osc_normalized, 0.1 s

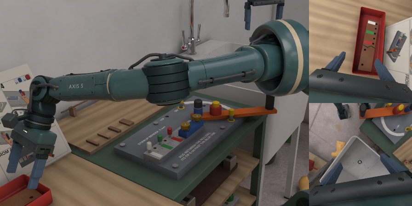R 480 1 265, 0 0 -100, 0 100 0, 110. L 78 841 84, -25 41 -87, 84 54 2, 85. Base. Camera -681 700 581, 88 -21 -42, -26 -97 -5

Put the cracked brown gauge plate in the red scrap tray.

[0.000, 0.000, 0.000, 0.000, 0.000, 0.000, -1.00, -0.002, -0.112, 0.073, -0.059, -0.042, 0.006, -0.99, 0.000, 0.000, 0.000]
